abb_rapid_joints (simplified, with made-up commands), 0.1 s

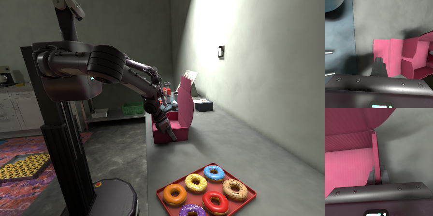R joints 89 35 -118 102 -47 -32 -31, 536 -130 28, 48 2 -88, 4 -100 0, 9. L joints 92 72 -111 97 -45 15 -60, 515 302 81, 25 -43 -87, -2 -90 44, 0. Torso joints 732. Base. Camera 470 -850 431, 2 95 -31, 100 -4 -6
T_ROB_R: MoveAbsJ [89.3,35.2,-118.1,102.4,-47.4,-31.7,-31.4], v10, fine, tool0;
T_ROB_R: g_MoveTo 9.4;
T_ROB_L: MoveAbsJ [91.6,71.9,-111.2,97.3,-45.3,14.9,-60.2], v10, fine, tool0;
T_ROB_L: g_MoveTo 0.0;
Set_torso [731.9];
Set_base [0.0,0.0,0.0];

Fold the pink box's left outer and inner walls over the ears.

T_ROB_R: MoveAbsJ [88.9,35.4,-118.8,102.9,-45.8,-33.7,-31.9], v30, fine, tool0;
T_ROB_R: g_MoveTo 0.0;
T_ROB_L: MoveAbsJ [91.4,72.7,-111.1,98.1,-45.1,14.4,-59.9], v40, fine, tool0;
T_ROB_L: g_MoveTo 1.7;
Set_base [-0.1,-0.1,0.0];
